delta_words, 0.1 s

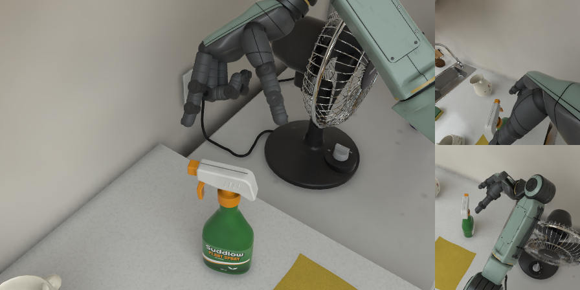R 19 419 495, -3 67 -74, -94 24 25, 81, tips 20 -13 147, 20 121 150, 8 53 89, -13 48 80. Camera 1597, 0 69 72, 100 0 0

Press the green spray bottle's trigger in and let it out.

R right 0 tipaway 0 close 1t500500500i500504498m500500500r500500500
